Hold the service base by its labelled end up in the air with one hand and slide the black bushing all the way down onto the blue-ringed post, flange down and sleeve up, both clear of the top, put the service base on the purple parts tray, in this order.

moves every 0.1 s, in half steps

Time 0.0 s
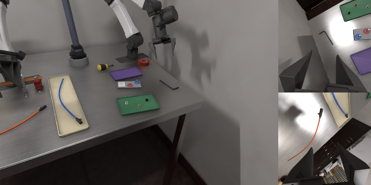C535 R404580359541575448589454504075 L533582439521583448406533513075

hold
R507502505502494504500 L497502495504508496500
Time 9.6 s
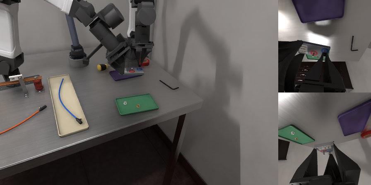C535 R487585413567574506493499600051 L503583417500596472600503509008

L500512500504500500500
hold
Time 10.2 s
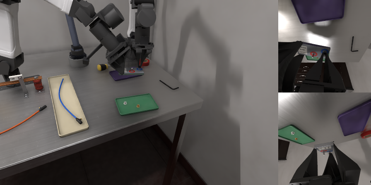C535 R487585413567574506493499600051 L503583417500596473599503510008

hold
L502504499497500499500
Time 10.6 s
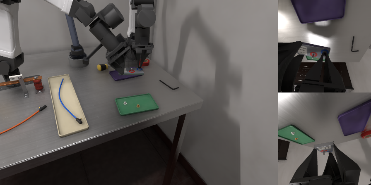C535 R487585413567574506493499600051 L503584417500596471599503510008

L498516501
L498516501500500500500
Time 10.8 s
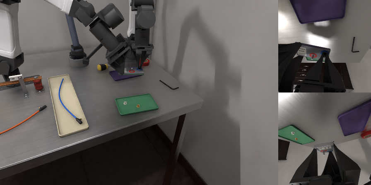C535 R486585413567574506493499600051 L503585417500596471599503510008

L501518502503500501500
hold
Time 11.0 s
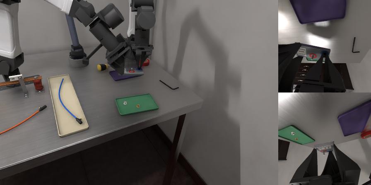C535 R486585413567574505493499600051 L503586417499596471599504510008

hold
L501514502
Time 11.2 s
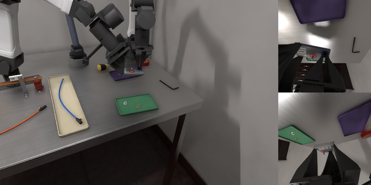C535 R486585413567574505493499600051 L503586417499596471599503510008

hold
hold
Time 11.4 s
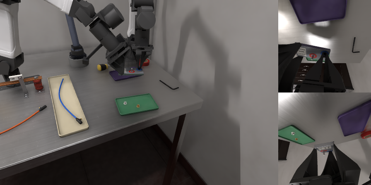C535 R486585413567574505493499600051 L503586417500596471599503510008

hold
hold
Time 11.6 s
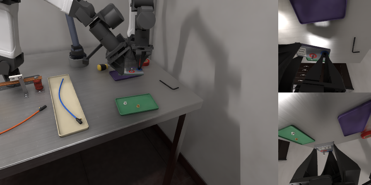C535 R486585413567574505493499600051 L503586417500596471599503510008

L501514502502500499516
hold
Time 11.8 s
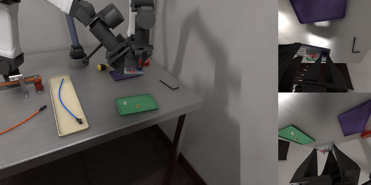C535 R486585413567574505493499600051 L503586417500596471599503510023

hold
hold
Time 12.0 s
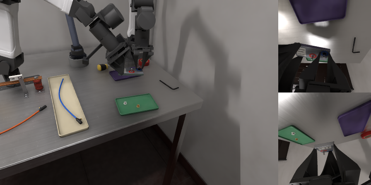C535 R486585413566575505493499600051 L503586417500596471599503510024

L502494504502500499508
L504466504499500498500
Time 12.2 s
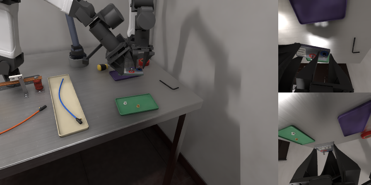C535 R486585413566575505493499600051 L503586417500596472599503510032

L514438511496496497508
L532422515494490496500
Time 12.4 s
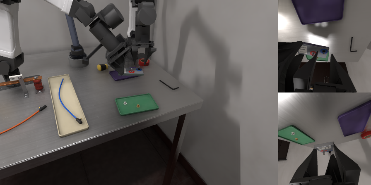C535 R486585413566575505493499600051 L504580418500596472599503511040

R515474513499494489500 L550426524495482494500
R509476540501484488500 L560446531496480496500
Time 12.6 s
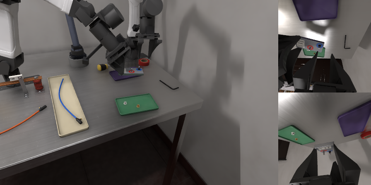C535 R486585414566575506491499600051 L509574421503596471598502518040

R502480566503474487500 L554464532497482495500
R495488589503466487500 L542474526498486496500
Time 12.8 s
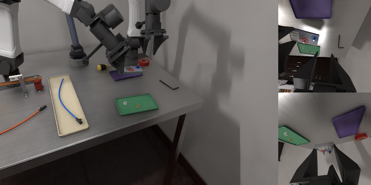C535 R485586421566574513482498598051 L514573424506596471597501524040

R493502595504464489500 L525480514498490496500
R496520591505466491500 L515484508
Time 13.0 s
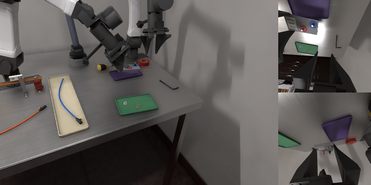C535 R483589430563575521471497596051 L516572425507596472597501526040

R500528580505470491500
R505526564502476490500
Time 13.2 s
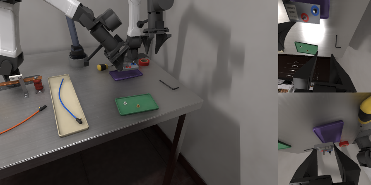C535 R482592437562574527463497593051 L516572425507596472597501526040

R505520547503482492500
R504512531502488495500
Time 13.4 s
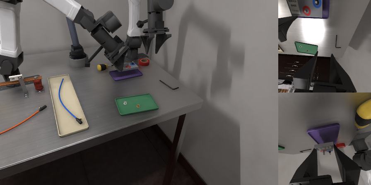C535 R481594440561573530459497591051 L516572425507596472597501526040

R508506521502492495500
R510500515
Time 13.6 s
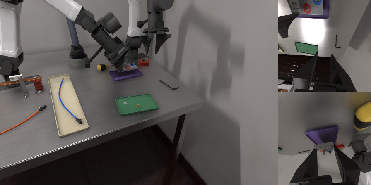C535 R481595441561574530458497591051 L516572425507596472597501526040

hold
hold
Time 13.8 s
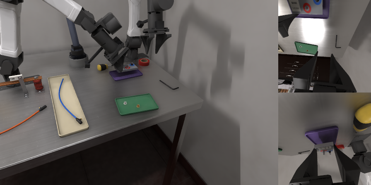C535 R481595441560574530458497591051 L516572425507596472597501526040

hold
hold
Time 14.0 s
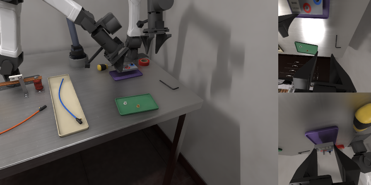C535 R481595441560574530458497591051 L516572425507596472597501526040

hold
hold
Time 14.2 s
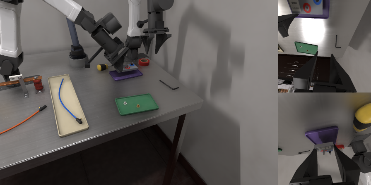C535 R481595441560574530458497591051 L516572425507596472597501526040

R512510505
R512526501503498492500
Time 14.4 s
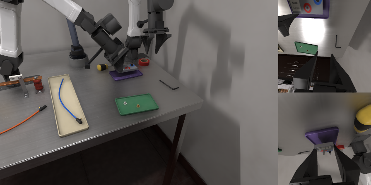C535 R481597440561574530458497591051 L516572425507596472597501526040

R508530503
R511522504
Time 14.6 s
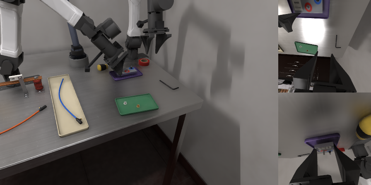C535 R480601440560574530458497591051 L516572425507596471596501526040

R513512505
R514504506
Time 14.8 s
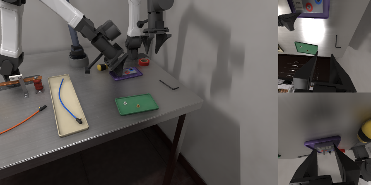C535 R481602440561573530458497591051 L516572425507596471596501526040

R513500505
R512500501504498494500
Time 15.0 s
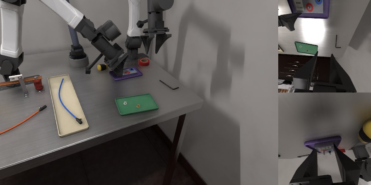C535 R481602440561573530458497591051 L516572425507596471596501526040

hold
hold
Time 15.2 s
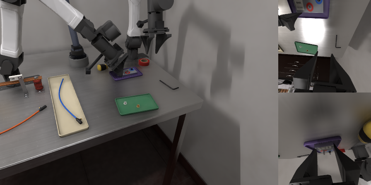C535 R481602441562572531458497591051 L516572425507596471596501526040

hold
hold
